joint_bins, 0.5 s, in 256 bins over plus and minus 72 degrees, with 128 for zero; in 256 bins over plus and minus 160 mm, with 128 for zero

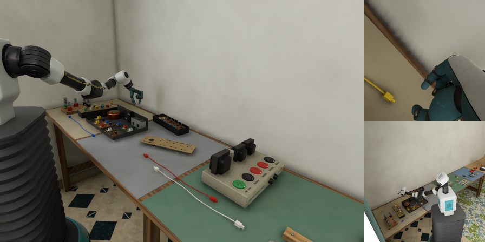R joints 54 27 43 -12 -71 33, 580 -593 105, -16 -11 -98, 61 -80 -1, 17, tips 15 24 124, 15 69 125, 6 44 74, -10 40 66, -21 39 59. Torso joints 322. Base. Camera -908 -531 522, 90 -25 -35, -25 -97 5

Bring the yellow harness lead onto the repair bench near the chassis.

129 128 125 127 130 129 46 128 124 129 128 132 129 128 128 129 128 128 129 128 128 129 128 128 128 128
